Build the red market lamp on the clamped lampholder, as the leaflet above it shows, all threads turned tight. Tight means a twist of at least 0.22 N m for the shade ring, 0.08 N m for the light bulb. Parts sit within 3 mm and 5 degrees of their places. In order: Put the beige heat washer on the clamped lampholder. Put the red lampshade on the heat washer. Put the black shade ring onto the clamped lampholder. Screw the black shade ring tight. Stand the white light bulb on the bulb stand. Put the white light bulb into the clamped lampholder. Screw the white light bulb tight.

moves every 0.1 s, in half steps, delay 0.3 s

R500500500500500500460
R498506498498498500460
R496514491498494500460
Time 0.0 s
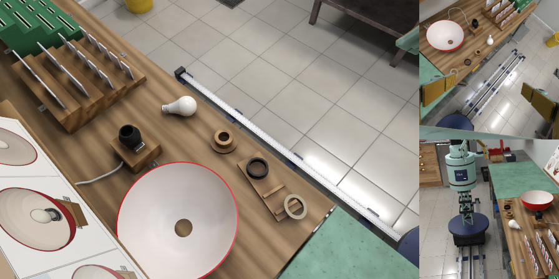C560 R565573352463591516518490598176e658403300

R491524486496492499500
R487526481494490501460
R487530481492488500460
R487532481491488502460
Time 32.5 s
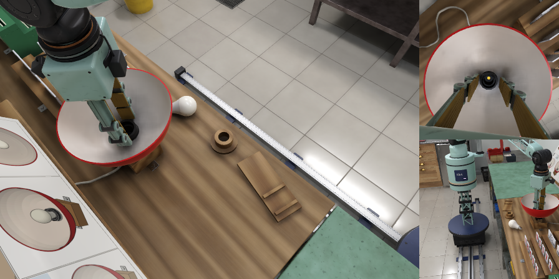C560 R442637343500600500488500599062e551519313

R500500500500414500500
R500500500500414500500
R500500500500412500500
R500500500500412500500
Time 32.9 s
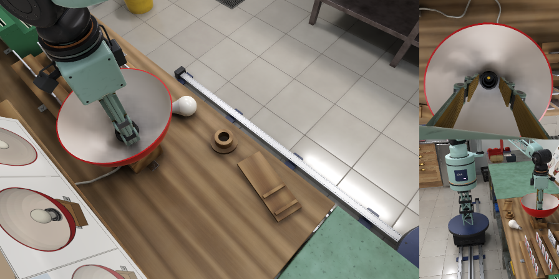C560 R442637343500600500434500575062e551519313

R500500500500414500500
R502500500500414500500
R502500500500414500500
R500500500500412500500
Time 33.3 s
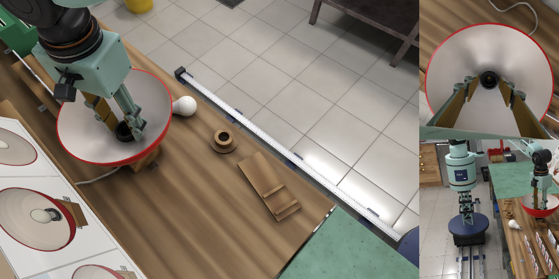C560 R442637343500600500402500522062e551519313

R500500500500412500500
R500502500500414500500
R500500500500414500500
R500500500500414500500
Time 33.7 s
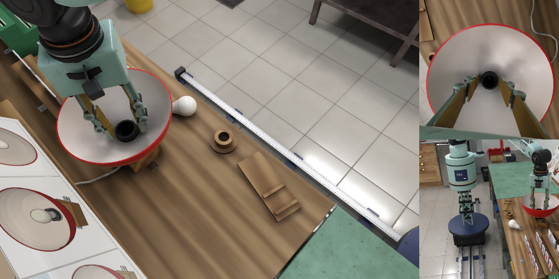C560 R442637343500600500408500461062e551519314

R500500500500414500500
R502500500502414500500
R500500500502414500500
R500500500500412500500
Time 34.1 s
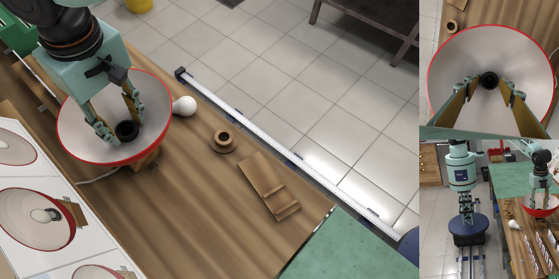C560 R442637343500600499448500415062e551519314

R500500500500412500500
R500500500500414500500
R500500500500414500500
R500500500500414500500
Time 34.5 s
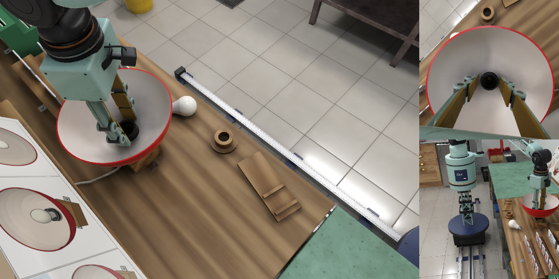C560 R442637343500600500508500400062e551519314

R500502500500414500500
R500498500500414500500
R500498500500414500500
R500500500500412500500
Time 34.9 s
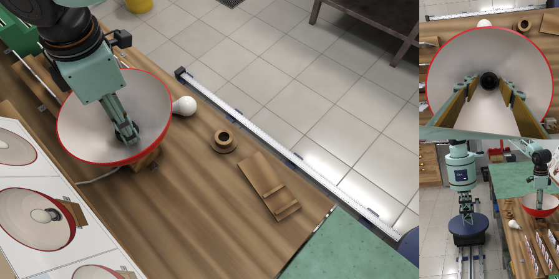C560 R442637343500600500564500423062e551519314

R500500500500412500500
R500502500500414500500
R500502500500414500500
R500500500500414500500
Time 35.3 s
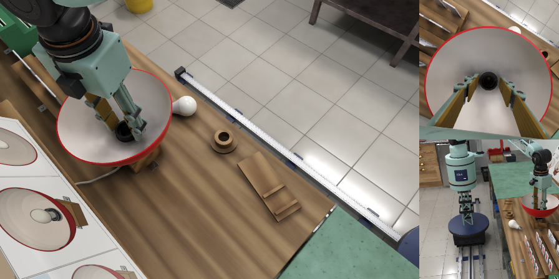C560 R442637343500600500597500476062e551520314

R500498500500414500500
R500500500500418500500
R500500500500448500500
R500500500500480500500
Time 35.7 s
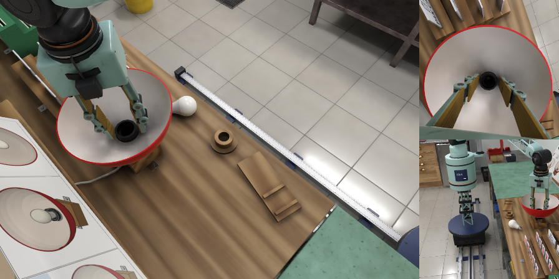C560 R442637343500600500593500536062e551520314

hold
R500500500
hold
hold
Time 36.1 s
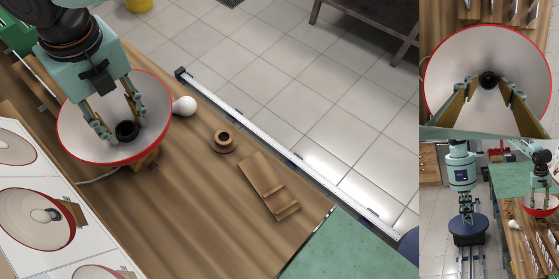C560 R442637343500600500577500564062e551520313

hold
R500502502
hold
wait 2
R500498500500500500483
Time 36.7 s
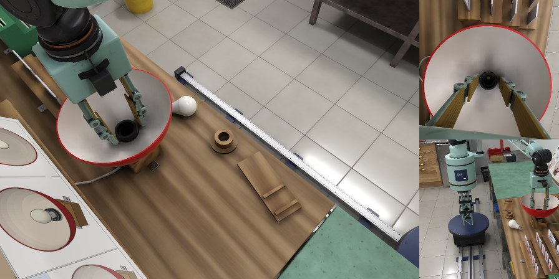C560 R442637344500600500577500563062e551520314

R500500500500504500500
R500500500500516500500
R500500500500532500500
R504500503500556500500
R504500501500576500500
R504500503500586498492
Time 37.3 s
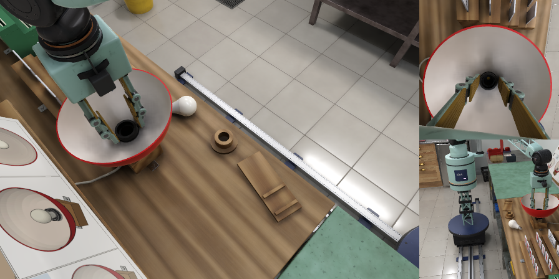C560 R441637343500600500580500560052e551520313

R504500503500588498500
R504500503500588500500
R504500503500588498500
R504500503500588498500
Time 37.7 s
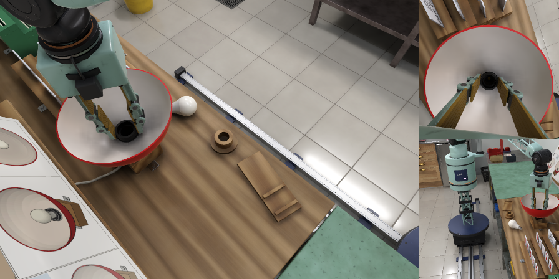C560 R442637343500600500600500508051e551520314

R502500502500588498500
R502500502500588498500
R502500502500588498500
R502500502500588500500
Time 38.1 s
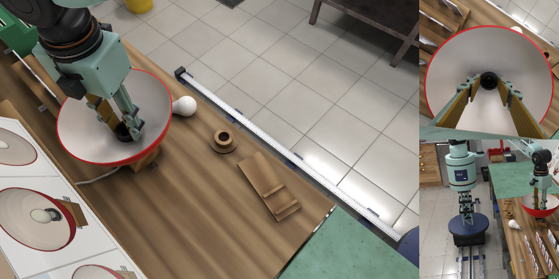C560 R442637343500600500586500449051e551519314

R502500502500588500500
R502500502500588500500
R502500502500588500500
R501500504500588500500
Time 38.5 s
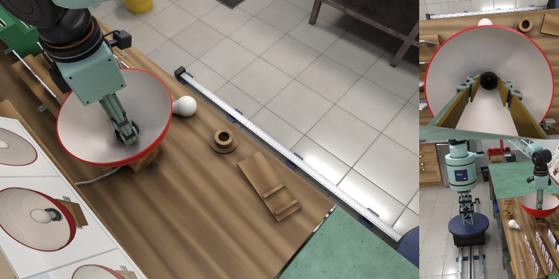C560 R442637343499600500540500408051e551519313

R501500504498588500500
R501500504500588500500
R501500504500588500500
R501500504500588500500
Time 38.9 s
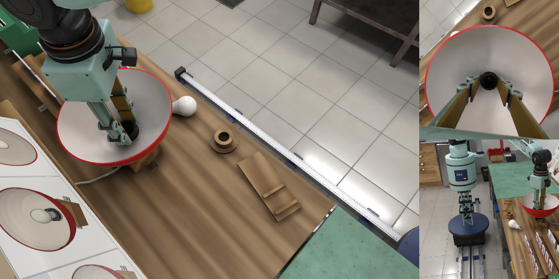C560 R442637343500600500479500402051e551519313

R501500504500588500500
R501500504500588500500
R501500504500588500500
R503500505500590500500
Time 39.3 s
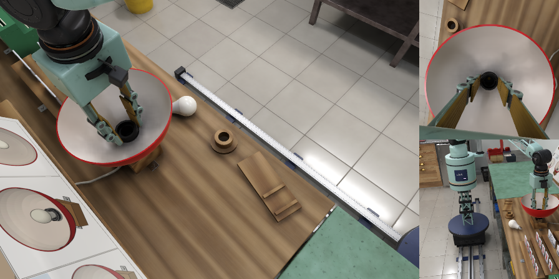C560 R442637343500600500426500433051e551519313

R503500505500590500500
R503500505500588500500
R503500505500588500500
R503500505500588500500
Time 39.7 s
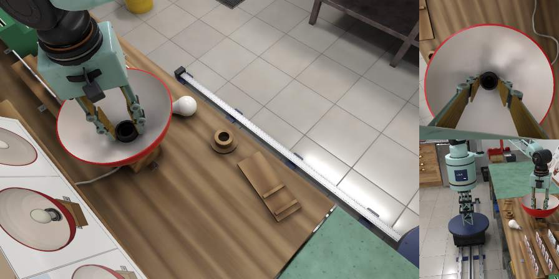C560 R442637343500600500401500489051e551519313

R503500505500588500500
R503500505500588500500
R503500505500588500500
R503500505500588498500
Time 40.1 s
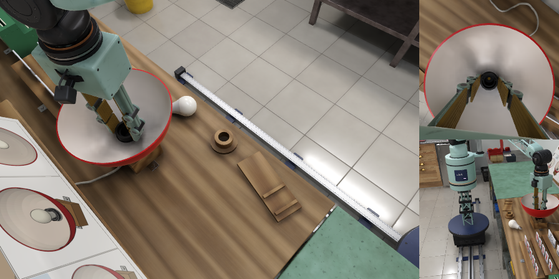C560 R441637343500600500413500549051e551520313

R503500505500588498500
R505500505500588498500
R505500505500582500500
R506500503500554498500
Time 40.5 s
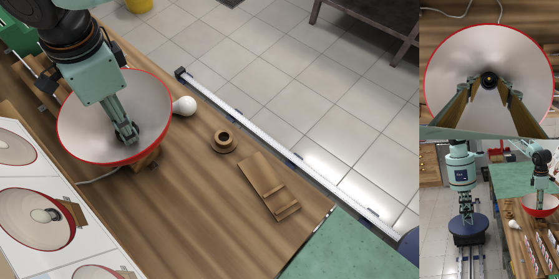C560 R441637343500600500458500591051e551520313

R504500503500522498500
hold
hold
R500500500500500500500
